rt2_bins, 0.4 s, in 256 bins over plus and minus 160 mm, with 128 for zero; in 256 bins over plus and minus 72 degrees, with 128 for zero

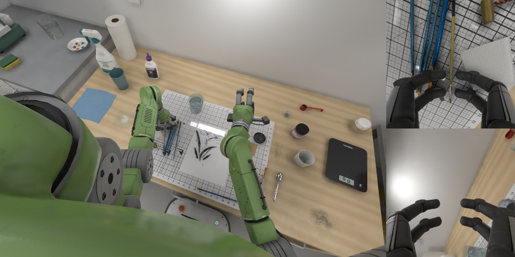R 581 -25 1032, 99 1 -17, -15 -35 -93, 34, tips 18 -25 130, 18 25 130, -18 25 130, -18 -25 130. L 456 314 785, 4 -10 -99, -37 92 -10, 15, tips 18 15 130, 18 -16 131, -18 -16 131, -18 15 130. Camera 92 23 1597, 44 16 -88, 35 -94 0

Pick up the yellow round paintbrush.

0 128 128 128 128 128 128 187 128 128 128 128 128 128 128 128 128 128 128 128 128 128 128 128 128 128 247 128 123 128 128 133 129 128 133 129 128 123 128
